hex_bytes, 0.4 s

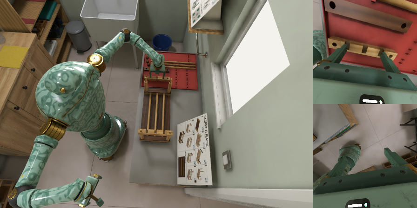R -278 987 -11, 0 100 0, -35 0 -94, 110. L 48 1237 852, 0 100 1, 100 0 -5, 99. Base. Camera 1297, 3 90 43, 100 -3 0

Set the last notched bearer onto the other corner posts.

8008008008008008000007FF7FB91E8067DC80218A800800800
